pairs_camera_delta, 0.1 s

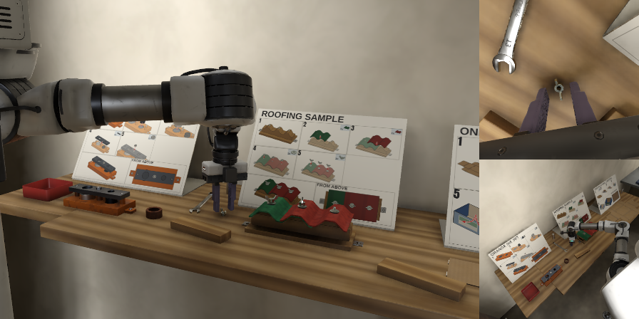R -42 124 1108, -4 97 22, 91 -6 41, 30. Base. Camera 396, 3 -97 -22

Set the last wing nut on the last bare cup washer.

position x=+0 y=+5 z=+1 | base forward=+0 left=+0 turn_left=+0.0
